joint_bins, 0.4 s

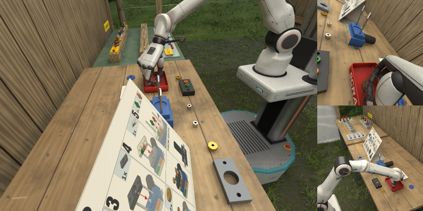R joints 12 32 90 31 50 -95, 721 -23 8, -1 1 -100, 76 64 0, 1, tips 24 50 154, 26 81 156, 9 63 89, -15 61 79, -31 59 72. Torso joints 432. Camera 826 693 439, -12 -77 -63, -98 20 -6

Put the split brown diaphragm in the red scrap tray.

128 127 127 126 129 130 10 128 123 128 128 132 128 128 128 128 128 128 128 128 128 128 128
